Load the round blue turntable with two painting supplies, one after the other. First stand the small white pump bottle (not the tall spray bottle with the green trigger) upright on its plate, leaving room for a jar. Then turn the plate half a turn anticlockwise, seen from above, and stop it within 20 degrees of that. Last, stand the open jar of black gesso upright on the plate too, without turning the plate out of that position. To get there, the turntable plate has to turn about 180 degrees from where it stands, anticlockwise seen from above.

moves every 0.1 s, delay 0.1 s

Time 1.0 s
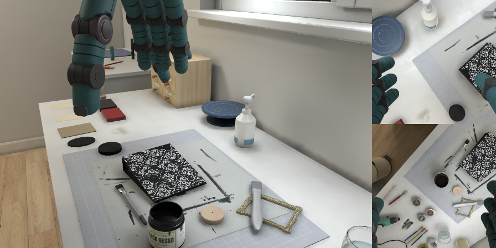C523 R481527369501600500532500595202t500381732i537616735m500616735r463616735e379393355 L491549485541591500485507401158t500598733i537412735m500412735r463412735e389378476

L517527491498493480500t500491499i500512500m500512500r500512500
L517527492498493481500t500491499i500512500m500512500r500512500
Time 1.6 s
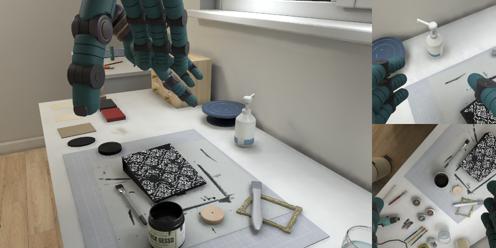C523 R481527369501600500532500595202t500381732i537616735m500616735r463616735e379392355 L505567480572569508504507400121t500583732i537433735m500433735r463433735e405399485

L520534494498493481500t500488500i500505500m500505500r500505500
L522535494498494482500t500489500
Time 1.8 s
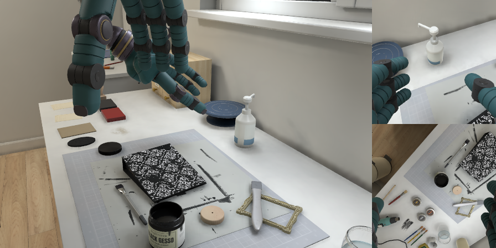C523 R481527369501600500532500595202t500381732i537616735m500616735r463616735e379392355 L510574479580559510510504401111t500577732i537437735m500437735r463437735e413412487

L521533497499495485500t500489500
L516527498499496489500t500498500i500502500m500502500r500502500
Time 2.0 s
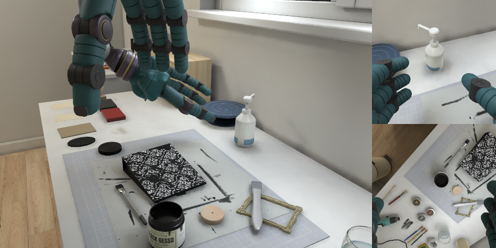C523 R481527369501600500532500595202t500381732i537616735m500616735r463616735e379392355 L516583478587547514515501401101t500569732i537439735m500439735r463439735e422434487

L509516499500498494500t500493499i500506499m500506499r500506499
R498498499 L503506499t500497500i500501500m500501500r500501500
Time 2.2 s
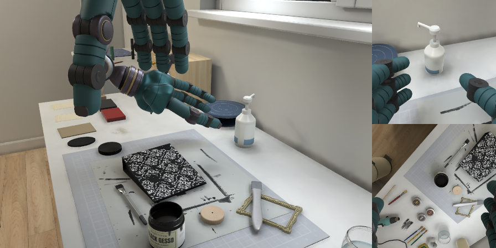C523 R481527369501600500532500595202t500381732i537616735m500616735r463616735e379392355 L519587478589544516517500402099t500567732i537440735m500440735r463440735e424439487

L499499499500500499500t500494500i500502500m500502500r500502500
Lt500498500i500497500m500497500r500497500
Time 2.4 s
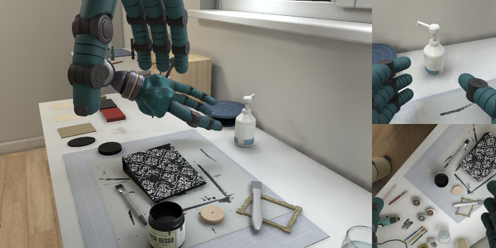C523 R481527369501600500532500595202t500381732i537616735m500616735r463616735e379392355 L519588478589542516517500402094t500564732i537442734m500442734r463442734e425443487

Li500498500m500498500r500498500
L503500500
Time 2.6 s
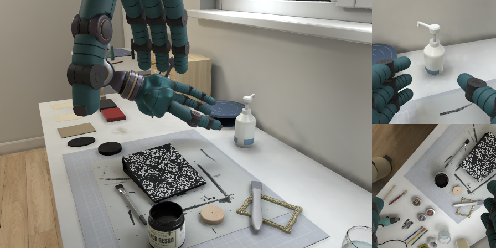C523 R481527369501600500532500595202t500381732i537616735m500616735r463616735e379393355 L519587478589542516517500402093t500563732i537441734m500441734r463441734e425443487

L509504501
L517509502
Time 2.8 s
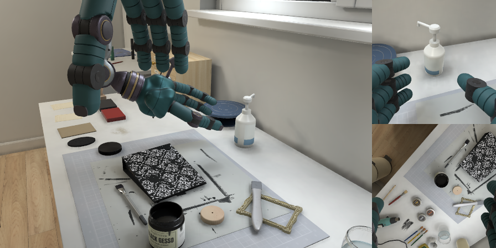C523 R481527369501600500532500595202t500381732i537616735m500616735r463616735e379393355 L520588478589542516517500402094t500563732i537441734m500441734r463441734e425443487

L525514503
L531516504
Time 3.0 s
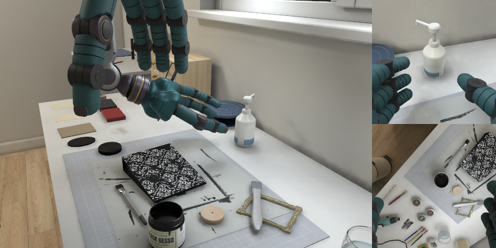C523 R481527369501600500532500595202t500381732i537616735m500616735r463616735e379393355 L527592479589542516517500402094t500563732i537441734m500441734r463441734e426448486

L533516504
L532512504t500495500i500505500m500505500r500505500
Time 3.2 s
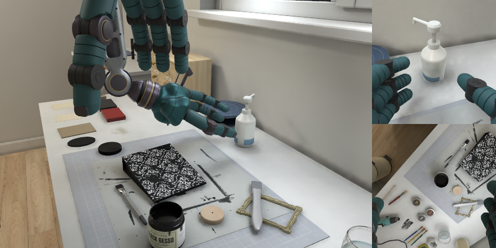C523 R481527369501600500532500595202t500381732i537616735m500616735r463616735e379392355 L532595480590542516517500402094t500563732i537441734m500441734r463441734e427451486

L530508504
L526505503i500505500m500505500r500505500
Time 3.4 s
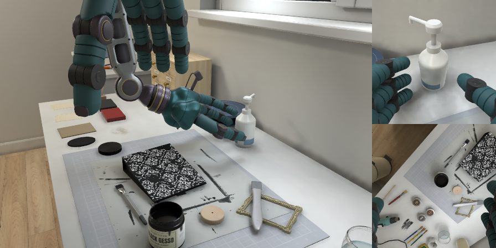C523 R481527369501600500532500595202t500381732i537616735m500616735r463616735e379392355 L541599481590542516517500402088t500560732i537444734m500444734r463444734e428458484

L521502503t500495500i500504500m500504500r500504500
L514500502t500491500i500508500m500508500r500508500
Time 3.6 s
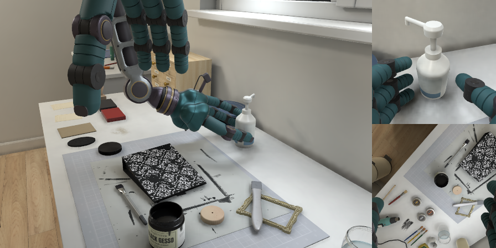C523 R481527369501600500532500595202t500381732i537616735m500616735r463616735e379392355 L546600482589542516517500402084t500558732i537446735m500446735r463446735e429460483

L507498501t500488500i500512500m500512500r500512500
Lt500488500i500512500m500512500r500512500
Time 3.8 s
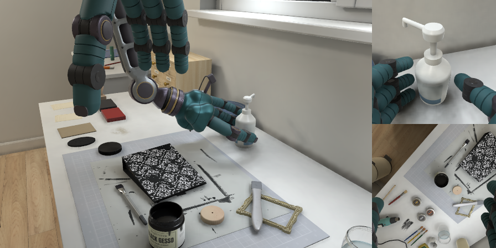C523 R481527369501600500532500595202t500381732i537616735m500616735r463616735e379392355 L548600483589542516517500402077t500554732i537449735m500449735r463449735e429461483

L499497499t500488500i500512500m500512500r500512500
L500497499t500499500i500499500m500500499r500500499
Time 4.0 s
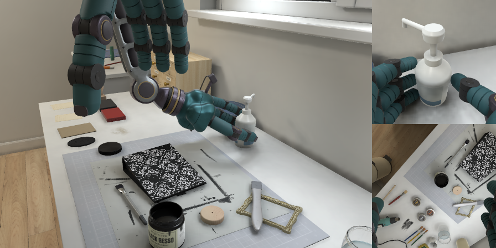C523 R481527369501600500532500595202t500381732i537616735m500616735r463616735e379392355 L548600483589542516517500402062t500547732i537457735m500456735r463457735e429461483

Lt500495498i500500499m500501499r500501499
Lt500486495i500503498m500505498r500505498
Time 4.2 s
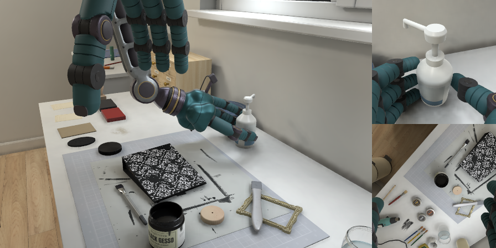C523 R481527369501600500532500595202t500381732i537616735m500616735r463616735e379392355 L549600482589542516517500402060t500546732i537459735m500457734r463457734e429461483

Lt500480494i500509498m500510498r500509498
Lr500510498
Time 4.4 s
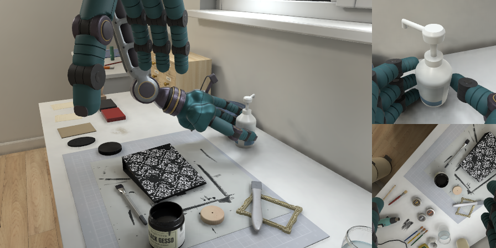C523 R481527369500600500532500595202t500381732i537616735m500616735r463616735e379392355 L549600482589542516517500402058t500543730i537460733m500457734r463457734e429461483

Lt500481495i500508498m500515497r500514497
hold
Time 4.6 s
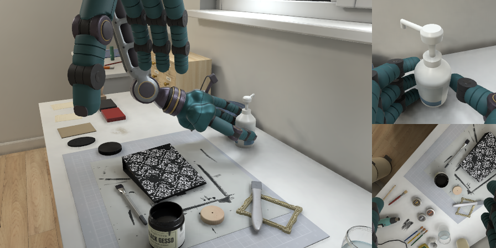C523 R481527369500600500532500595202t500381732i537616735m500616735r463616735e379392355 L549600482589542516517500402057t500542730i537462733m500457734r463457734e429461483

L498496500r500514497
L497495500i500507499
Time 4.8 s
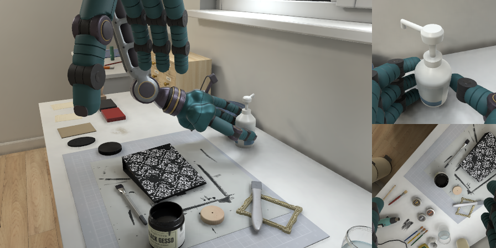C523 R481527369501600500532500595202t500381732i537616735m500616735r463616735e379392355 L549600482589542516517500402056t500542730i537463733m500458734r463458734e429461483

hold
hold
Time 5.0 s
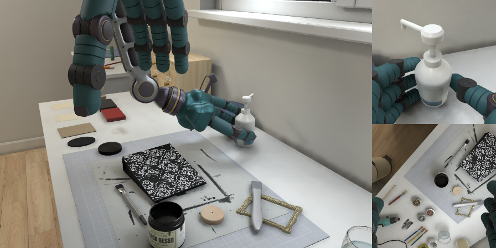C523 R481527369500600500532500595202t500381732i537616735m500616735r463616735e379392355 L548600483589542516517500402056t500542730i537463733m500458734r463458734e429460483

hold
L499487499e501495497
L499477500e500483496
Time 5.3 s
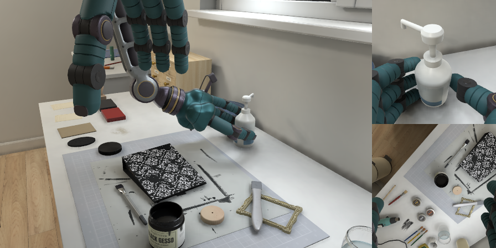C523 R481527369501600500532500595202t500381732i537616735m500616735r463616735e379392355 L548600483589542516517500402056t500542730i537463733m500458734r463458734e429459483

L498463505500501500500
L495457511
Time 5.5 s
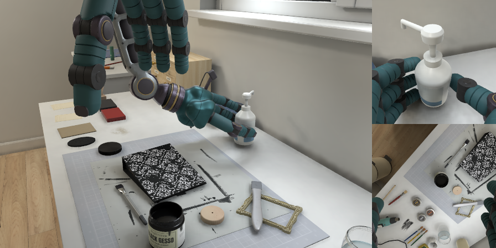C523 R481527369500600500532500595202t500381732i537616735m500616735r463616735e379392355 L548594483589542515517500401056t500542730i537463733m500458734r463458734e428453483

L492458525500501500500
L488467535500502500500
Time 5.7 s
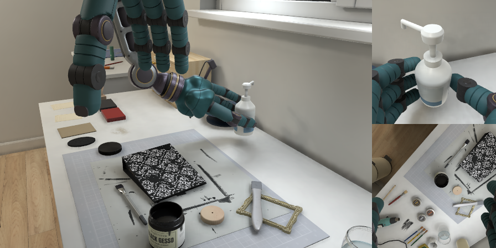C523 R481527369500600500532500595202t500381732i537616735m500616735r463616735e379392355 L547585486589542515517500401056t500542731i537463733m500458734r463458734e425444486

L485479545500503500500
L484490547500504500500
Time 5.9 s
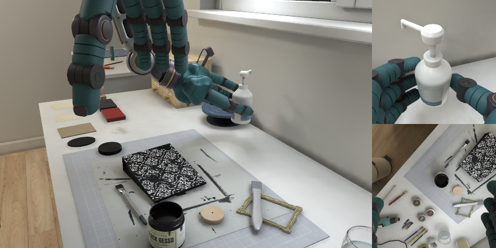C523 R481527369500600500532500595202t500381732i537616735m500616735r463616735e379393355 L544580494589543514515500401056t500543731i537463733m500458734r463458734e421439492

L484497548500504499500
L484500545
